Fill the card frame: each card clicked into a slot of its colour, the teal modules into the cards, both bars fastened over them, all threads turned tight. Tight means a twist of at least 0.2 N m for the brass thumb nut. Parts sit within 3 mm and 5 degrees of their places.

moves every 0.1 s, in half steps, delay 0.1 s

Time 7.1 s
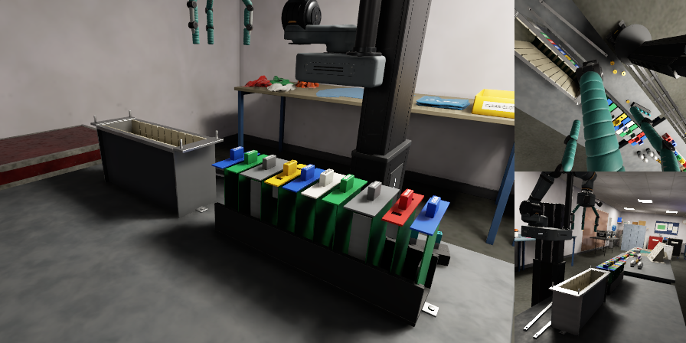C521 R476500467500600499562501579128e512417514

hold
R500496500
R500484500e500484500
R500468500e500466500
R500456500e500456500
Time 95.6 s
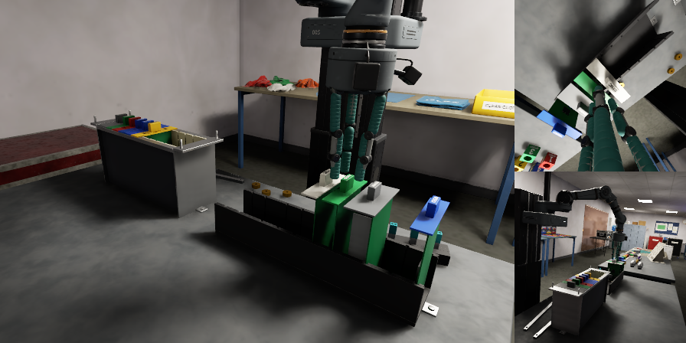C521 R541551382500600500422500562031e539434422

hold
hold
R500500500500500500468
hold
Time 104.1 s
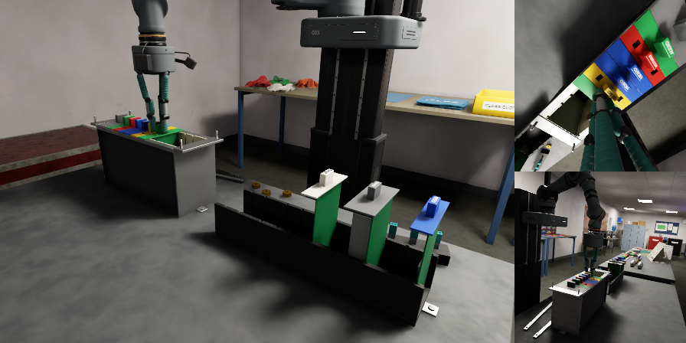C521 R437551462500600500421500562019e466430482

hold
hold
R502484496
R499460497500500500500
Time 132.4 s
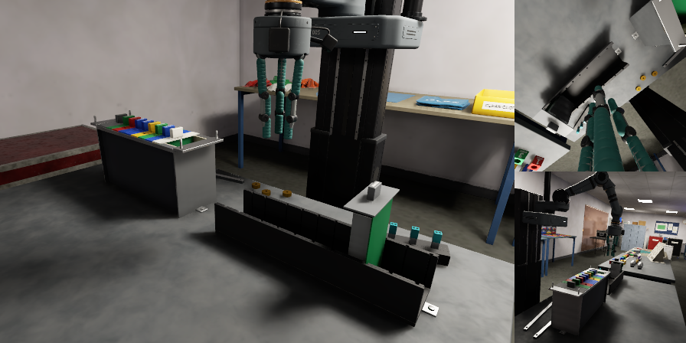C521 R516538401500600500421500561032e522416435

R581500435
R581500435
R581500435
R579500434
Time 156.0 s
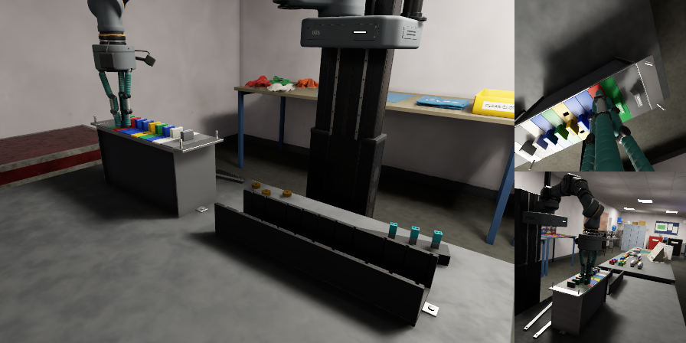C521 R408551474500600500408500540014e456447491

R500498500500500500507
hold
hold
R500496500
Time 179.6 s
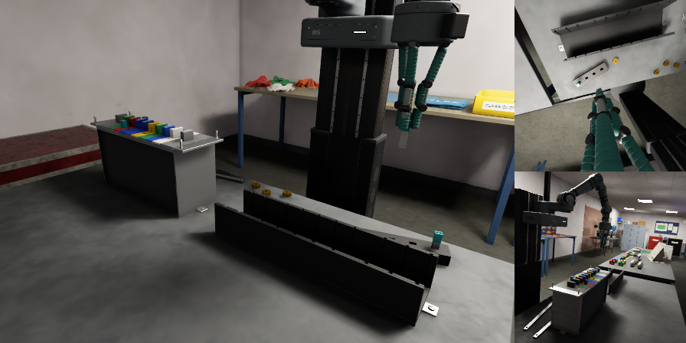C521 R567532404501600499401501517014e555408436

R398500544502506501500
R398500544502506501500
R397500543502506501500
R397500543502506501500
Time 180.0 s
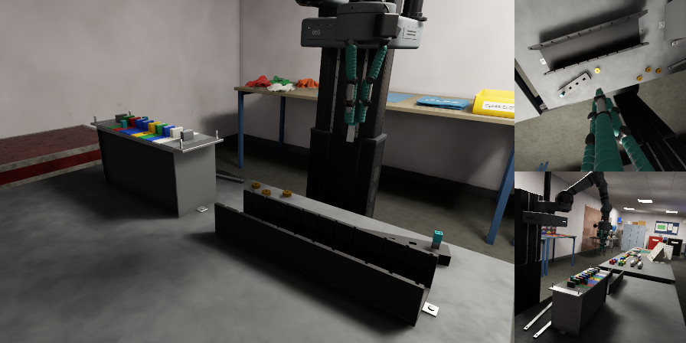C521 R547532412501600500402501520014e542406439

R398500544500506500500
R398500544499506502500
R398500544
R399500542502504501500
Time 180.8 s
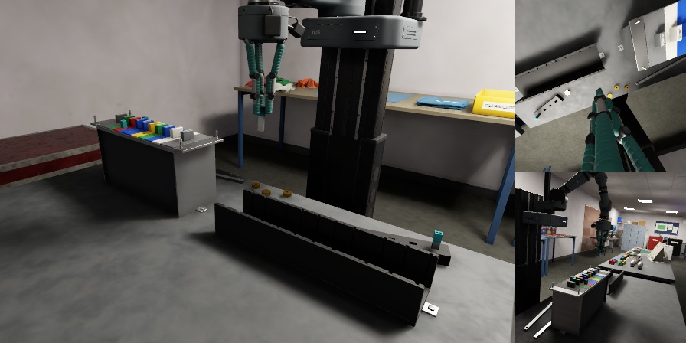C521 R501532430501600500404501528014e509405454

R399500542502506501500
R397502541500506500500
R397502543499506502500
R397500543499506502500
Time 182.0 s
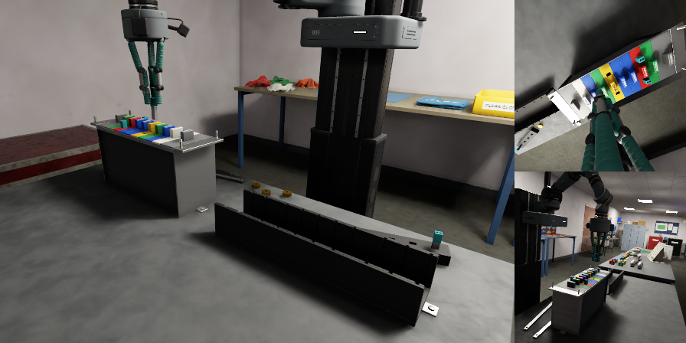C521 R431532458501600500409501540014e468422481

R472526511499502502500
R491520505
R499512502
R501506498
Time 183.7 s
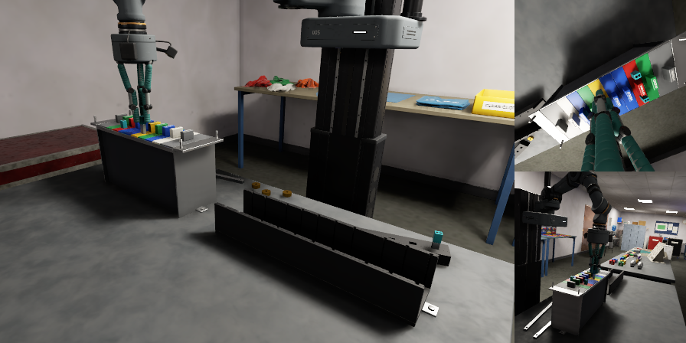C521 R426545460500600500408500540014e464431480

hold
R501502498
R501512498
R501522498500498500490
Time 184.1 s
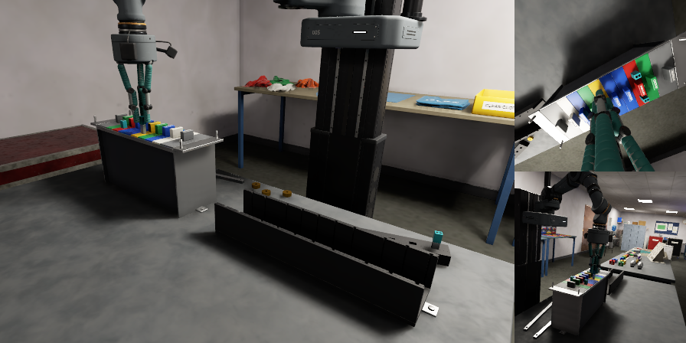C521 R426545460500600500408500540014e464431480

R501518498
hold
hold
R501506498
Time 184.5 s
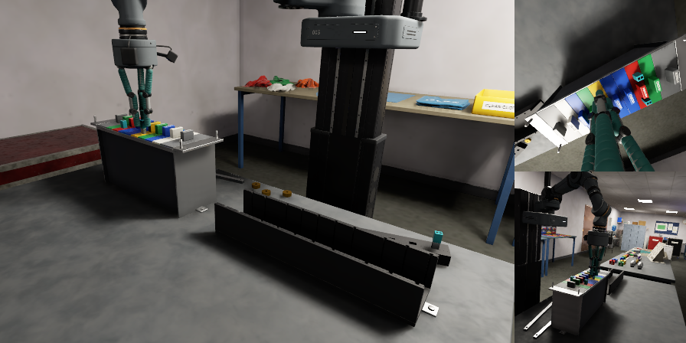C521 R426547460499600500408499539014e464433480

R500512500
R500518500
hold
R503514499
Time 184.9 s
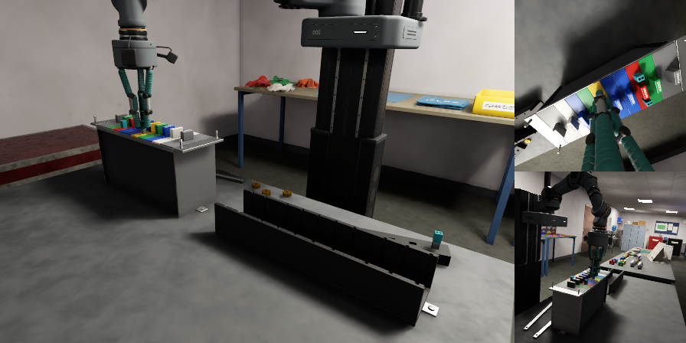C521 R426548460499600500408499539013e463434480

hold
hold
R502514501
R502524501
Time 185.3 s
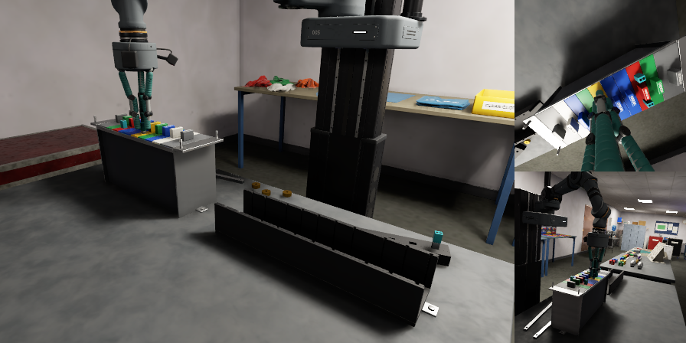C521 R426549460499600500408499539013e463434480

R503528499
R503528499
hold
R503524499
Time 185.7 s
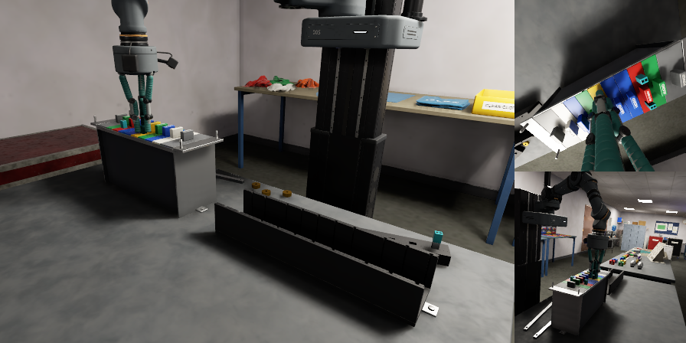C521 R426551460499600500408499539013e463436479

hold
hold
R503510499
R502500501
R502496501
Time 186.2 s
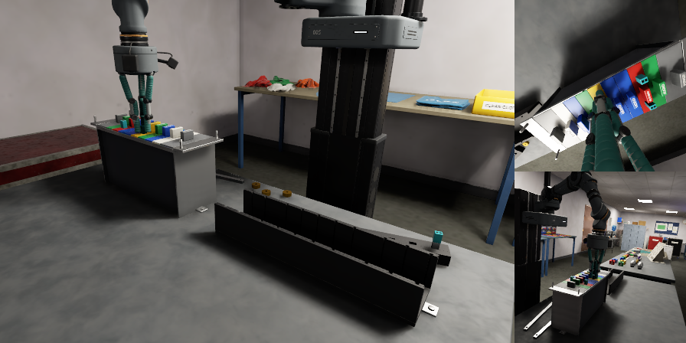C521 R426551460499600500408499539013e463435480

hold
hold
R503496499501502498510
R503496499501502498508
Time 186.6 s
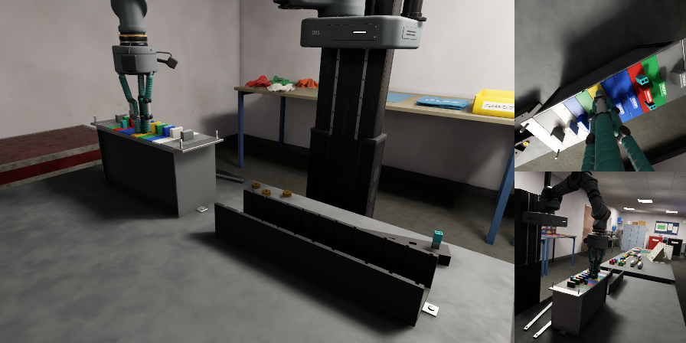C521 R426551460499600500408499539013e463435480

hold
hold
R499488502
R497464501
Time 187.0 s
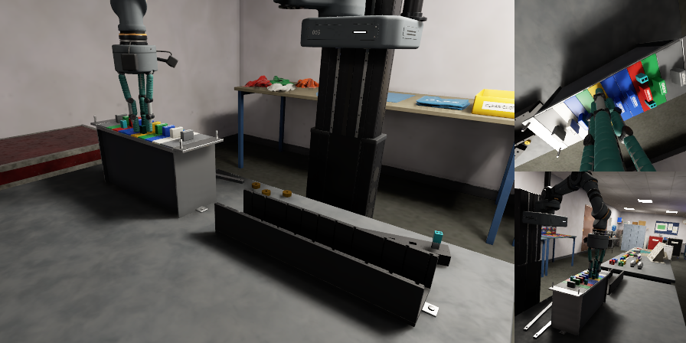C521 R426550460500600500408500540021e463435479

R518452491500500500514
R555460478
R584476465500502500500e540452477
R595490460500504500500
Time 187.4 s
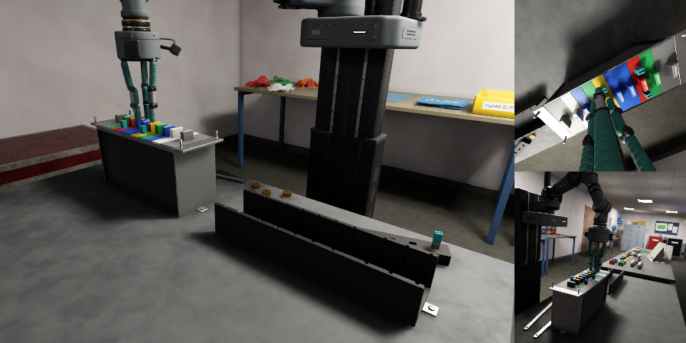C521 R432542458500600500408500540028e467426479

R597498461501504498500
R598500459501504498500
R602502456501504498500
R601500458501504498500
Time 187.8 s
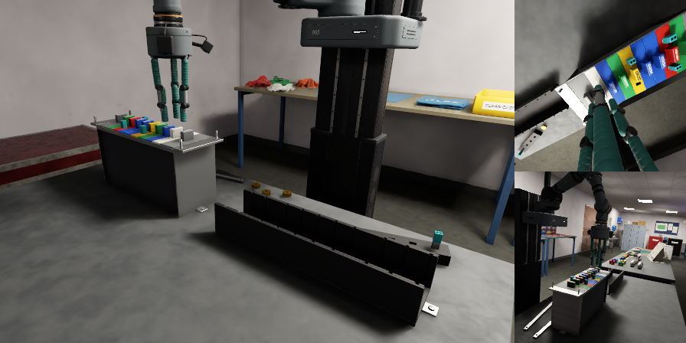C521 R453541449499600500410499543035e478418471

R601500458
R600500460499504497500
R600500460
R600500460501504498500
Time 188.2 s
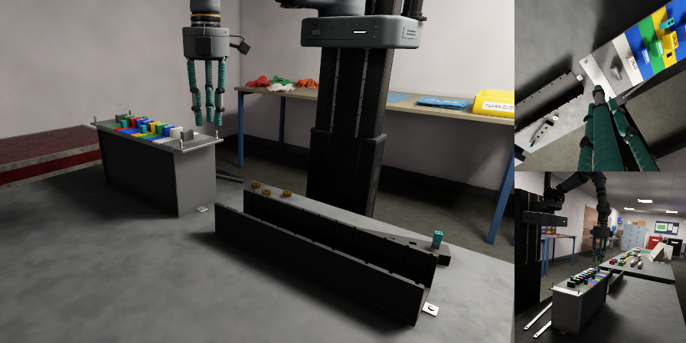C521 R475541440500600500411500545035e490414460

R599500457500504500500
R599500457500504500500
R600500460
R600500460501504498500
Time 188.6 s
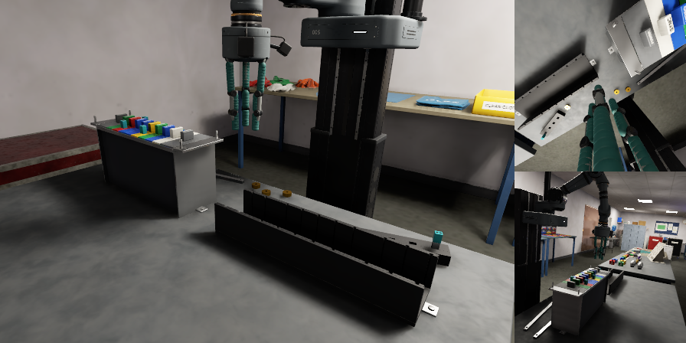C521 R497541431499600500412499548035e505412449

R599500457
R599500457500504500500
R599500457
R601500458498504499500
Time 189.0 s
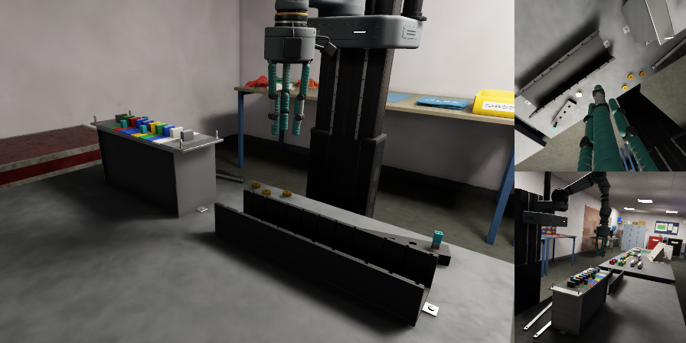C521 R520541422499600500414499550035e522411440

R600500460
R598500459501502498500
R599500457501504498500
R601500458
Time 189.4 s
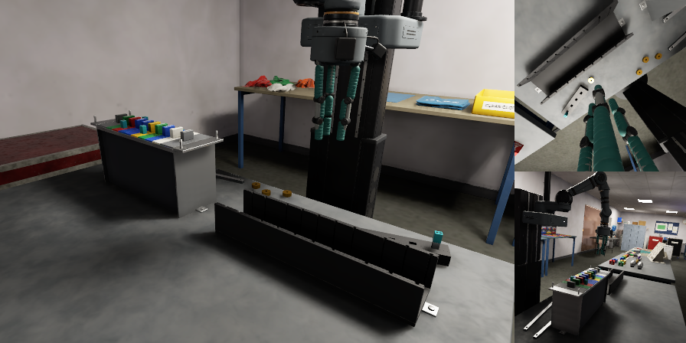C521 R544541413500600501415500553035e544413432

R601500458498504499500
R599500457
R599500457500502500500
R599500457500504500500
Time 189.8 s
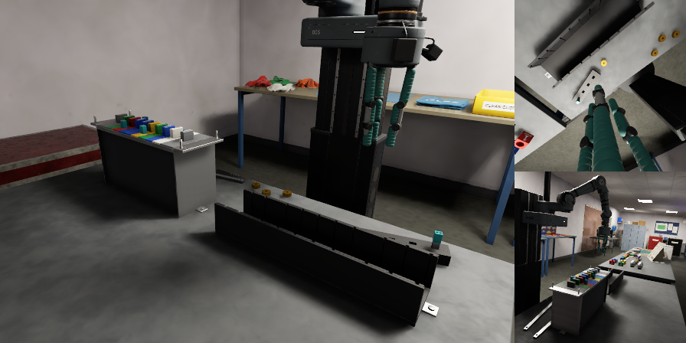C521 R564541405500600500416500555035e557414430

R599504457498504499500
R598512459498504499500
R582536464498504499500
R560568474
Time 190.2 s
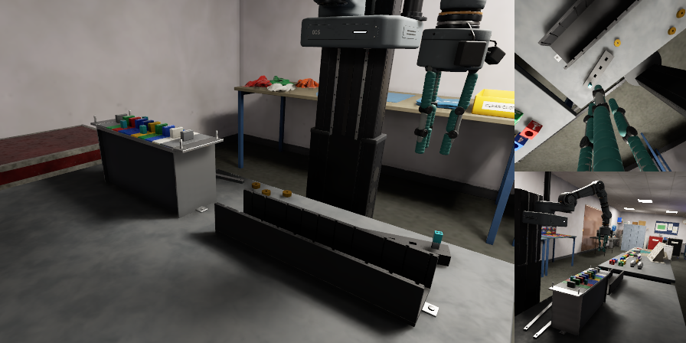C521 R589543395500600501418500558035e576423424

R535592484
R512604493
R501600498
R497588501
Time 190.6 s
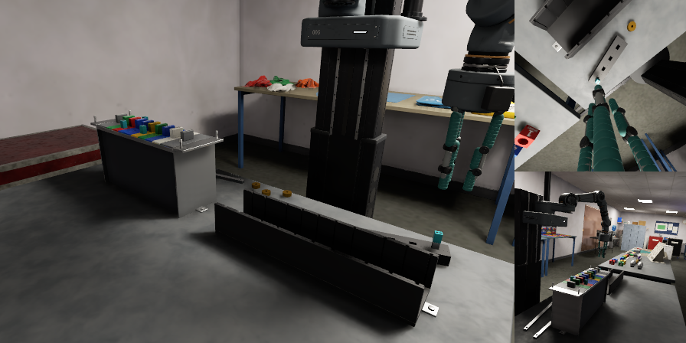C521 R595560392500600501419499558035e582437420

R497568501
R497546501
R498526499
R498512499
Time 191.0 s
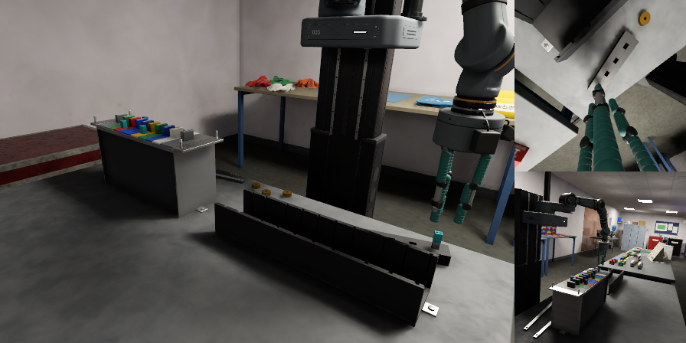C521 R595576392500600501419500558035e583450417

hold
R500502500
hold
R500500500
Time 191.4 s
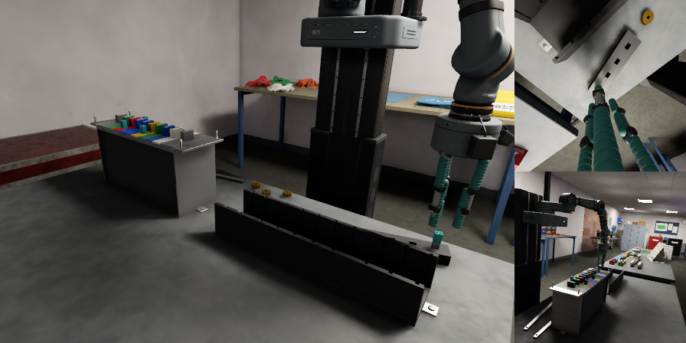C521 R595577392500600500419500558035e583452417

hold
R500510500500498500491
R500530500500496500500
R500542500
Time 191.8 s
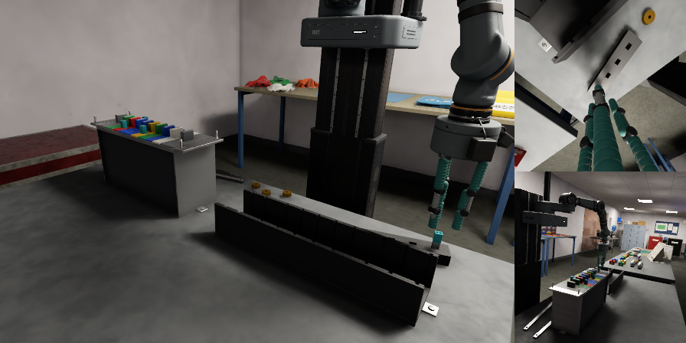C521 R595580392500600500418500557031e583455417

R500542500
R500530500
R500514500
hold
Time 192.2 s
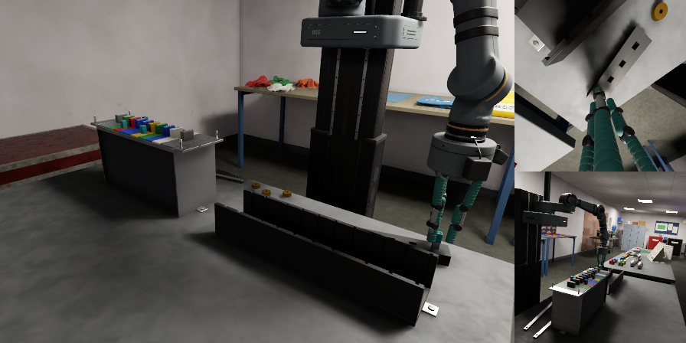C521 R595587392500600500418500557026e584461417

hold
R500500500500500500486
hold
hold
hold
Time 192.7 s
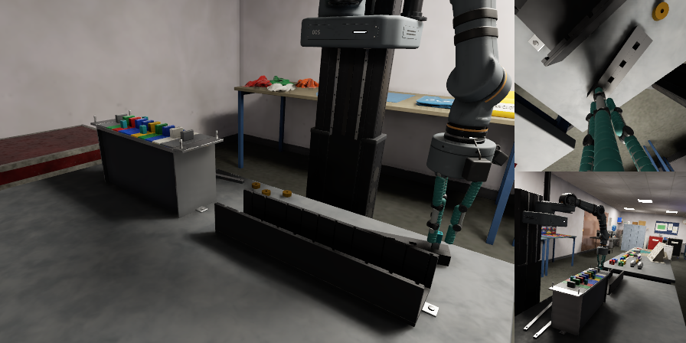C521 R595587392500600500418500557017e584461417

hold
hold
R500488500500500500496
R500470500
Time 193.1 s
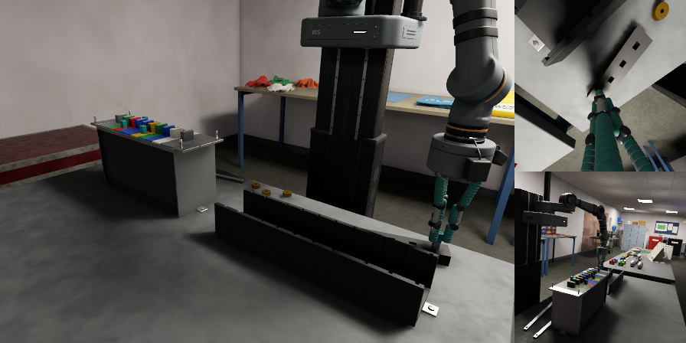C521 R595587392500600500418500557015e584461417

R500450500
R500434500
R500416500
R500402500
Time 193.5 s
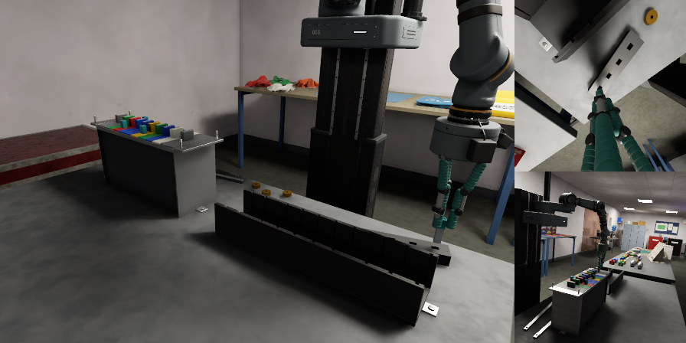C521 R595577392500600499418501557015e583451417

R500394500
R500392500
R496394503
R490394506
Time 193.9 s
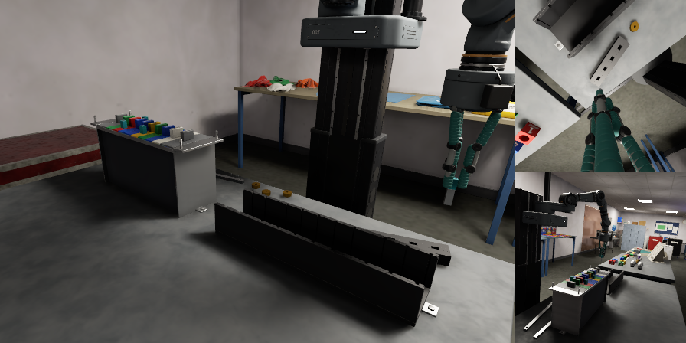C521 R595554392501600499418501557015e581431421

R471408515
R443432530502502501500
R419460543502504501500
R406482550502506501500e432468529
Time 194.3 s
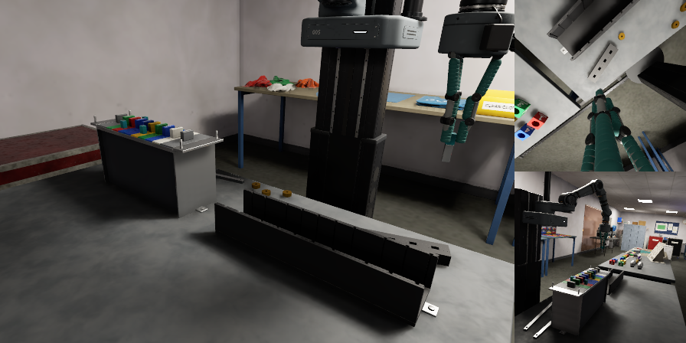C521 R587534397500600499418501558015e570412431

R404496551502506501500e431476526
R404500551502506501500e433480523
R404500551503506499500
R406500552503506499500
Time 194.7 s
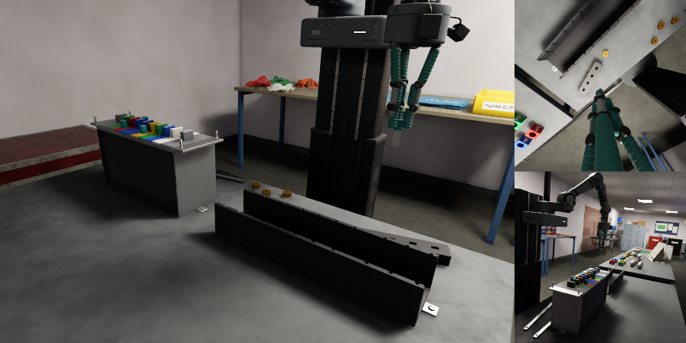C521 R568532406500600499421501561015e558408435

R406500552502506501500
R404500551502506501500
R404500551502506501500
R406500552
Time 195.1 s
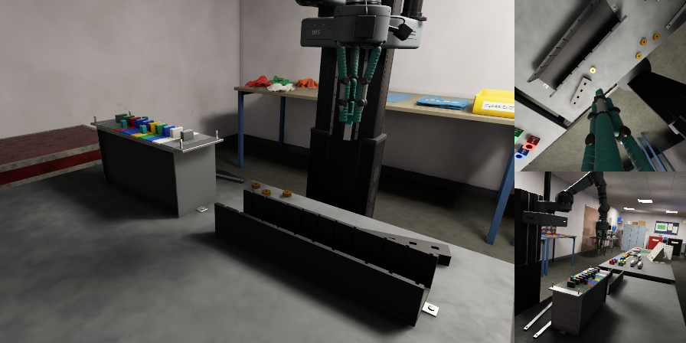C521 R546532417501600500423501564015e543405440

R406500552502504501500
R406500552502506501500
R406500550499506502500
R405500549499506502500
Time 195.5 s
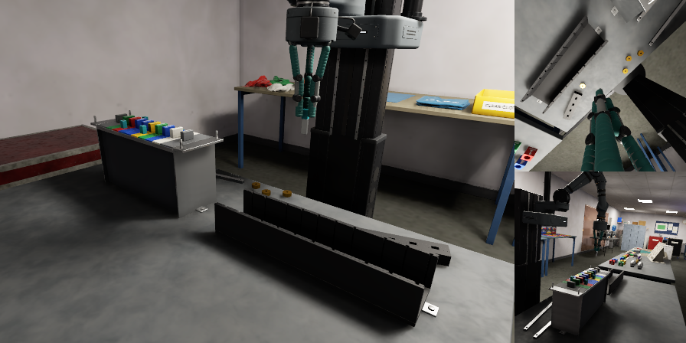C521 R523533429500600500426500567015e522403449

R405498549502506501500
R406498552502506501500
R406500552500506500500
R404500551500506500500
